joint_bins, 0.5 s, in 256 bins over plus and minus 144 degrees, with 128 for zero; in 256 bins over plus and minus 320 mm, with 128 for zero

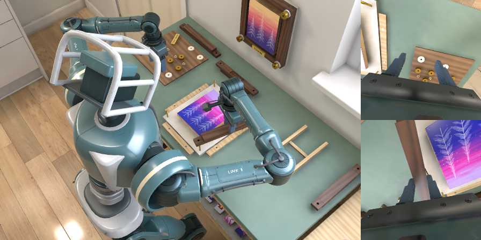R joints 86 29 -85 108 -92 93 -88, 408 -72 99, -1 0 -100, 23 97 0, 29. L joints 84 77 -77 121 93 -96 46, 366 331 128, 0 -1 -100, -3 100 -1, 70. Torso joints 351. Base. Camera -145 -674 1261, 30 51 -81, 81 -58 -7

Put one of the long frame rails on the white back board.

130 124 127 125 129 128 118 47 130 128 127 128 129 128 128 162 125 128 128 128
